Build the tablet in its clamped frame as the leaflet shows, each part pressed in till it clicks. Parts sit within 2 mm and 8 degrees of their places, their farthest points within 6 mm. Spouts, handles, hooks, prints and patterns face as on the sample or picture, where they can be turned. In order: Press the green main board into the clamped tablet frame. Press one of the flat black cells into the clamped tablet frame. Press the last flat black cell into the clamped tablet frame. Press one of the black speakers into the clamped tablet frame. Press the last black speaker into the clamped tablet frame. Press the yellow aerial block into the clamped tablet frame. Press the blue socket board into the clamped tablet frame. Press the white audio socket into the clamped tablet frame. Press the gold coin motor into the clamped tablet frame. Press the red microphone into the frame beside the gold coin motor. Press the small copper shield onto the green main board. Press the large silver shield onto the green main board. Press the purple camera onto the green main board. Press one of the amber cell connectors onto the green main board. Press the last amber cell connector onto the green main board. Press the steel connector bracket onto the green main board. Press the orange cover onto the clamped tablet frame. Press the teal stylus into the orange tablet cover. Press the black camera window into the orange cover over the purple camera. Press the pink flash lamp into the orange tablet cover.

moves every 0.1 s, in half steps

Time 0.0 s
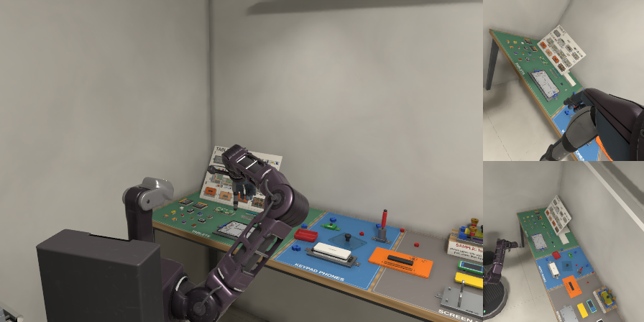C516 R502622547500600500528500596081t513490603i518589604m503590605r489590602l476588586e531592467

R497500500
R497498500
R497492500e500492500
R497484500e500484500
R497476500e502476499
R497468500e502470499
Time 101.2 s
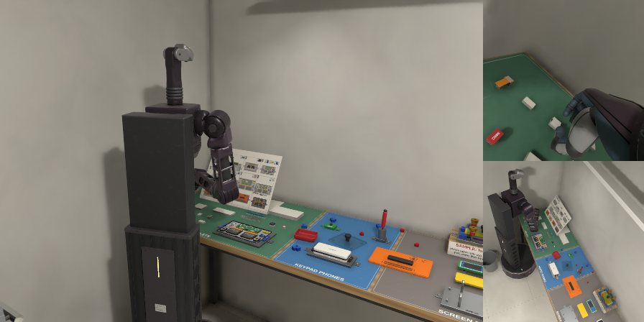C516 R427689704497600501416497554011t514523591i514556592m505537562r492534555l482533550e487646637

hold
R497502500
R500502500
R500502500
R500504500
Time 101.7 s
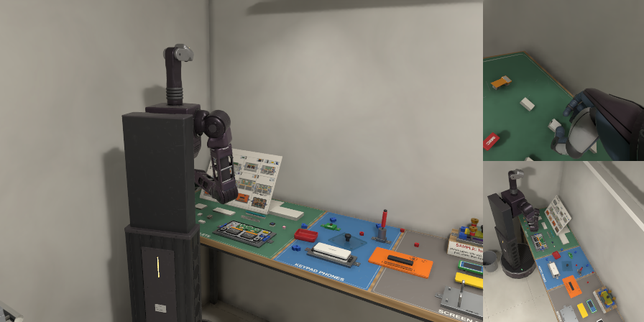C516 R426689704497600502416496554011t514523591i514556592m505537562r492534555l482533550e486646638

R500510500
R499516498
R499514498
R499512498500502500500t500505500i500495500
R500508500
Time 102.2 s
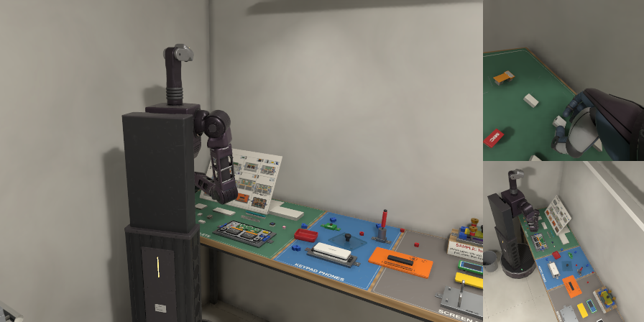C516 R427693704497600501416496555010t514524591i514555592m505537562r492534555l482533550e486646637

R498504501i500495500
Ri500495500
Ri500495500
Rt500497500i500499500
Rt501500498i501498498m500500499
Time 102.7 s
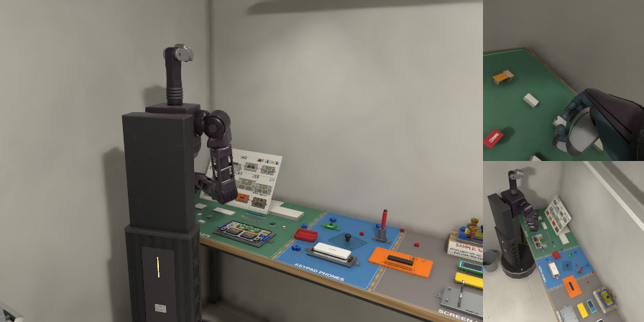C516 R427693704497600502416496555005t514526591i515549592m505537562r492534555l482533550e486646637

Rt501504497i501496497m500500497r500500498l500500498
Ri501495497l501500498
R499500498t500505499i500494498m500500497r500500497
Ri501494498m500500497l501500498
Rt500506499r500500498
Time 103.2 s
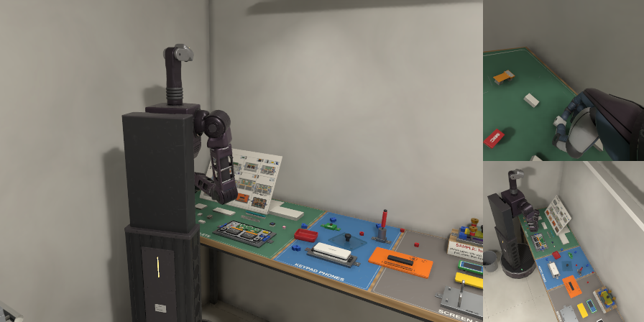C516 R427693704497600502417496555003t515527590i515548592m505537558r492534552l483533547e486646637

R500502500i501494497m500500497r500500498l500500498
Rt501506498r500500498l500500498
hold
R502494499m500500498r500500498l500500498
R506484495500504500500
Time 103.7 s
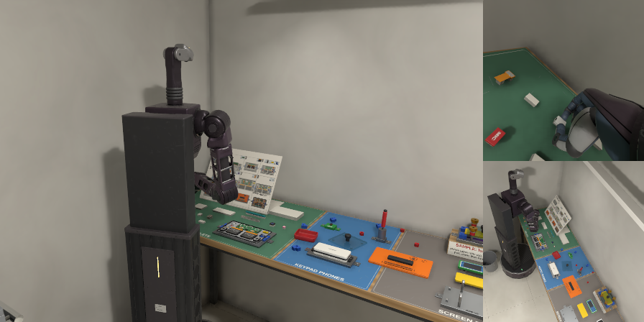C516 R427692703497600502417496555003t515527591i515548592m505537554r492533549l482533544e486646637

R522476486500516500500e524500475
R540472473500528500500t500506497m500501499r500501499l500501499e536500455
R559476458500538500500e536502425
R573480450500546500500
R581484444502550499500
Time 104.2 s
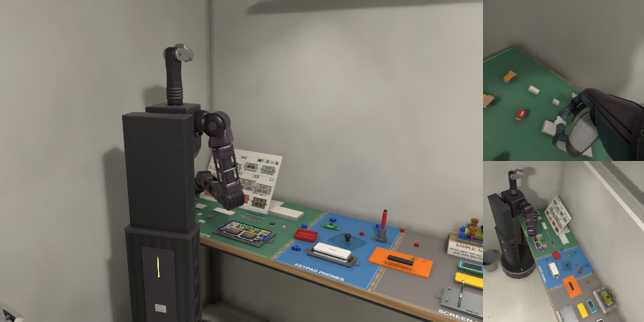C516 R442686694497600503438496579003t515527590i515548592m505538553r492534548l482534543e493647622

R582490443502552499500r500501499l500501500
R584494445500552500500
R584496445499552498500
R584498445499552498500
R584500445500552497500r499501499
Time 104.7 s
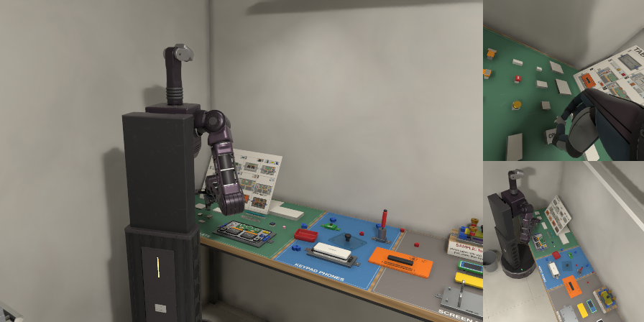C516 R462684680498600504477496597003t515527590i515548592m505538553r492535547l482535543e494641594

R584502445500552497500
R584504445499552498500
R582506446499552498500
R583510448499552498500
R576514451499552498500e459472456
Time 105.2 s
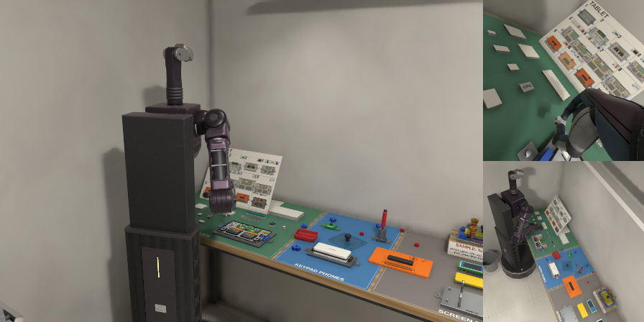C516 R487685664500600504528496596003t515527590i515548592m505538553r491536547l482535543e485631574

R563516458499552498500e470480473
R546518471499542498500e482490486
R526520485500530497500e489498496
R509514496500516497500
R500506500500506500500
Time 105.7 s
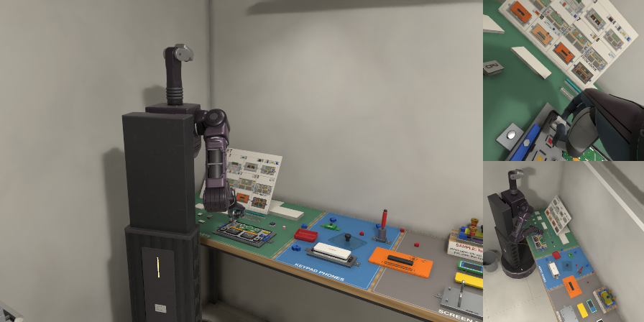C516 R495689658502600504554496584003t515527590i515548592m505538553r491536547l482535543e481629571

R498502501
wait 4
R498500504
hold
hold
R496504501500498500500e510500500
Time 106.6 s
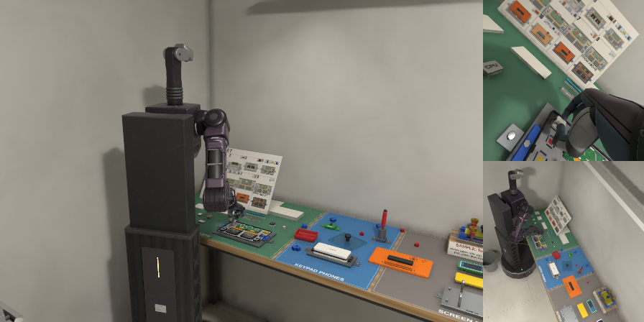C516 R495689658502600504554496584003t515527590i515548592m505538553r491536547l482535543e481629571

R494510499t500508496i502492495e514498499
R497512500i502491495
R498508501t500506497i501493496
Rt500502500i499497499
R498502501t500499500i499501500
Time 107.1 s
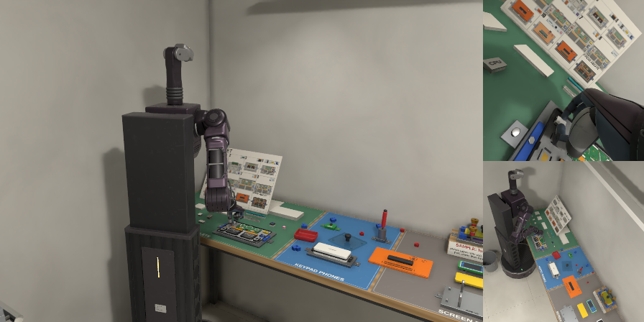C516 R495691658502600504554496584003t515527590i515548592m505538553r491536547l482535543e482629571

Rt500496500i500503499
hold
Rt500499500
Ri499502500m500499503r500499503l500499502
R498500501m500499506
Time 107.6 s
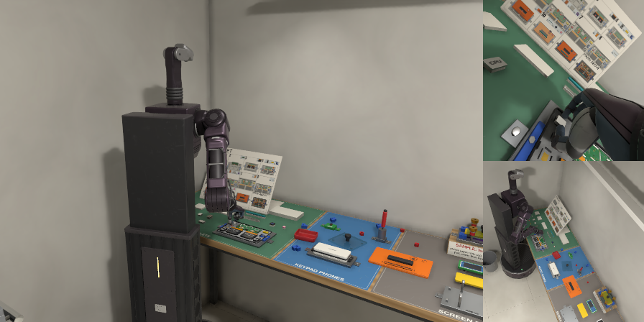C516 R495691657502600504554496584007t515525590i515551591m505538553r491536547l482535543e482629571

R497498500i500501500m500499506r500499506l501498504
R497492500497500500500m500500505r500500504l500500503
R498488501492500503500t500505500i501495500m500500504r500499505l501499505
R502492506483500510500
R504498509476500515500i500495500
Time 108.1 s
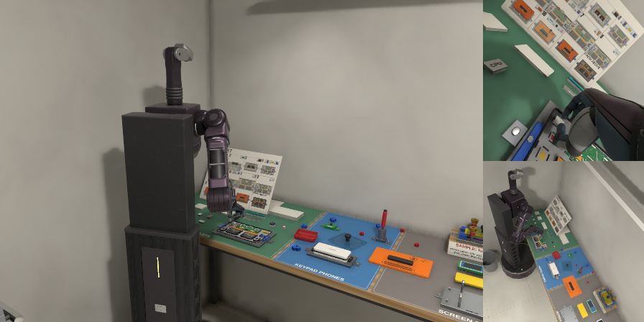C516 R494690657500600500554500584003t514528590i515550592m506536562r491534554l482533549e485630572

R503500508481500512500t500502500i500495500
Rt500502500i500495500
R498506501t500503500
R497514500502500499500t500503500i500497499
R497516500506500495500t500504500
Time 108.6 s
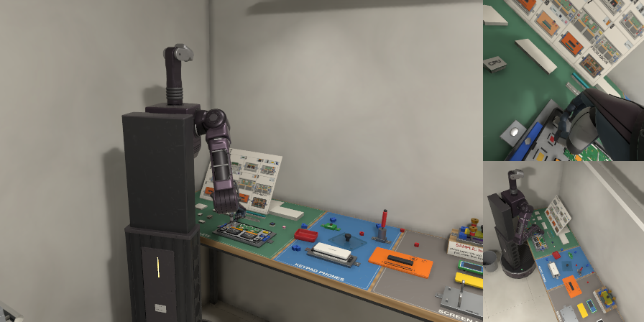C516 R495691658494599490553512584000t515532590i516543591m506536562r491534555l482533550e489632576

R497518500511500492500t500504500
R496522498513500490500
R498526497510500493500
R497526500505500496500
R497524500i500499502
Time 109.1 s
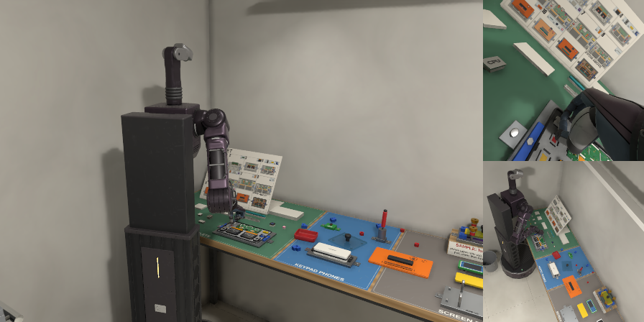C516 R495692658500600501554499584000t514534589i516543589m506536562r491534555l482533550e484630573

R497512500t500502502
R497498500t501498501i500502502
R498484501t500496501i499503502
R498474501t500495501i499506501
R499478498t500495500i499507500
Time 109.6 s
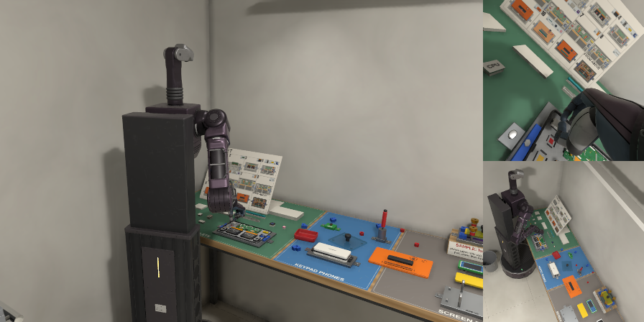C516 R495689658500600500554500584000t514531590i516547592m506537562r491534555l482533550e484630572

hold
R498498501
Rt500499500
Rt500495500i499505500
R495494504500498500500
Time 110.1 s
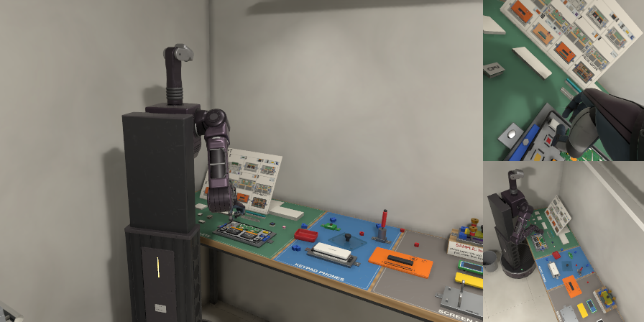C516 R495687657500600500554500584008t514525590i515554592m506537562r491534555l482533550e484629571

R491488504500492500500t500496500
R479484508500482500500
R465486514500470500500e540496503
R449488518502458499500e550500510
R441492522502452499500e552504519
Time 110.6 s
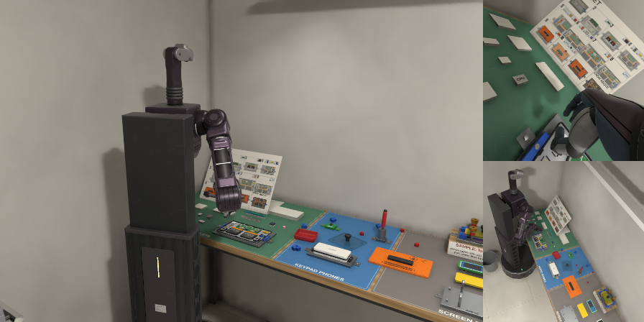C516 R486684660501600501530499595012t514522590i514557592m506537562r491534555l482533550e491629572

R437496522500450500500
R435500524501448502500
R434502525501448502500
R435502524501448502500
R436504521501448502500
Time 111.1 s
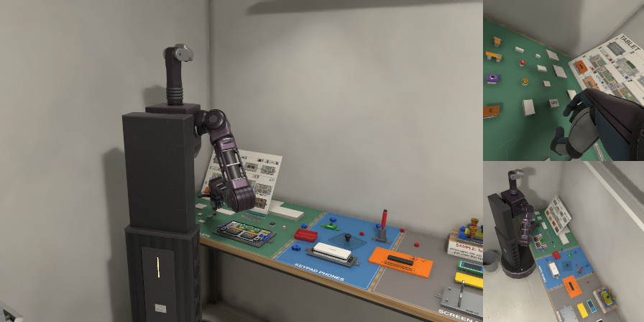C516 R469684666500600502483498599012t514522590i514557592m506537562r491534555l482533550e503632582

R437506522501448502500
R435506524500448500500
R435508524498448501500
R435510524500448503500
R440512523500450503500
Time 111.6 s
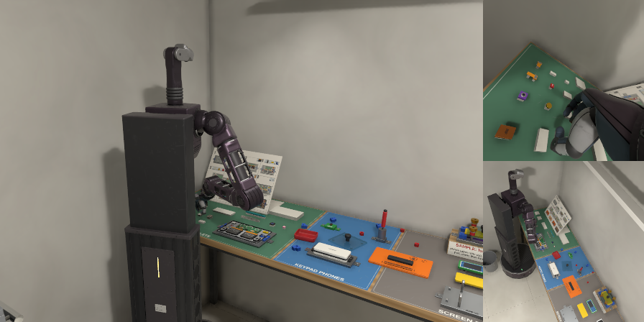C516 R454685671499600502444498583012t514522590i514557592m506537562r491534555l482533550e511638600

R446514521501448502500
R453516518501450502500
R470516513500462503500
R483514508500474503500
hold
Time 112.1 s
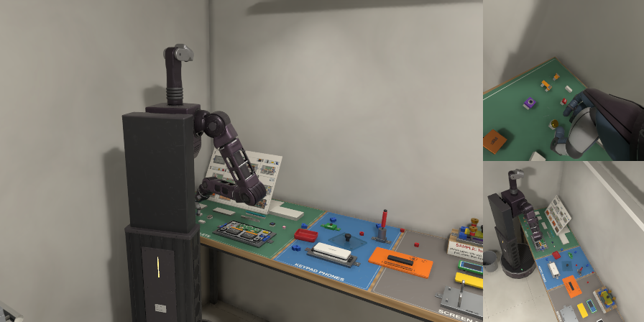C516 R444689675497600502417496556012t514522590i514557592m506537562r491534555l482533550e514639618

R496502501500496500500
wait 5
R497500500
hold
hold
hold
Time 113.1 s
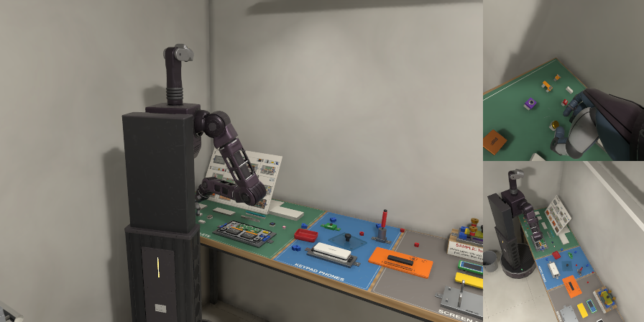C516 R444690675497600502416496554012t514522590i514557592m506537562r491534555l482533550e514639618

R498508501
R497516500
R497516500
R500514500t500505500i500495500
R500510500
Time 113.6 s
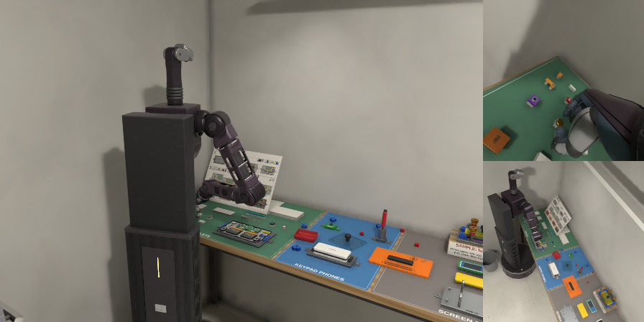C516 R444693675497600502416496554008t514525590i515554592m506537562r491534555l482533550e513640618

Ri501495500
R497502500i501495500
Rt500501500i501495500
Rt500501500i500495500
Rt500499500i500499499
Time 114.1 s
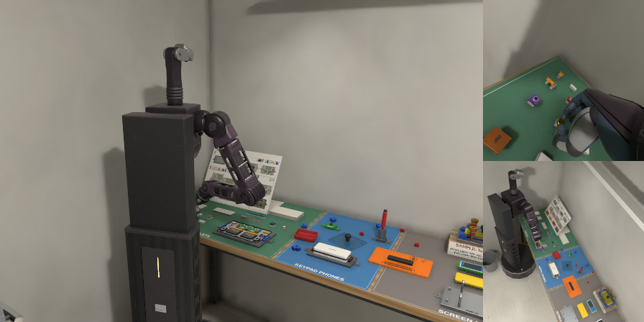C516 R444693675497600502416496554003t514527591i515548592m506536562r491534555l482533550e513640618

R498500501500498500500t501502498i501497497m500500498r500500498l500500498
R503490500500492500500t501503498m500500497
R508478497500484500500t500505498i500496499r500500497
R525470486500478500500t500505498i500496499m500500497l501500498
R545468474498476501500t501506498i501495498r500500498
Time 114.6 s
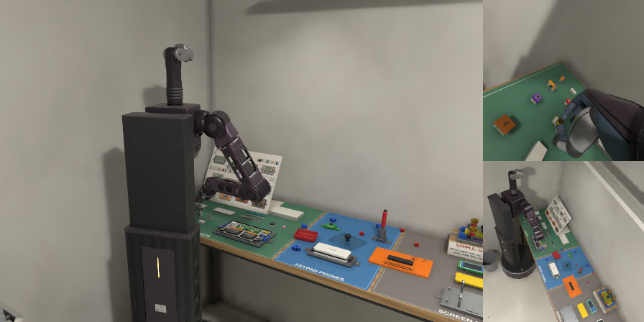C516 R448688673497600502410496543003t514527590i515548592m506537558r491533552l482533548e519637621

R566472461498478501500t501506498i501494498m500500497r500500498l501501498
R580478453500482500500i501494497r500500498l500500498
R589486448500488500500m500500497r500500498l500500498
R588494447
R589500446499506498500m500500498r500501498l500501498
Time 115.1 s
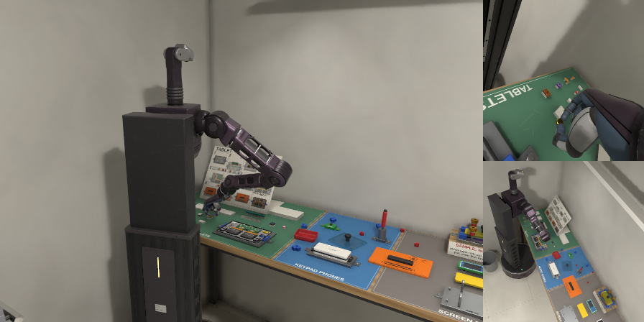C516 R468684661496600502406496533002t515527590i515547592m506537555r492533550l482533545e539618615

R589506448499516498500
R578512454500522500500
R564518462500524500500m500501499r500501499l500501499
R542520476500522500500
R522520489500520500500
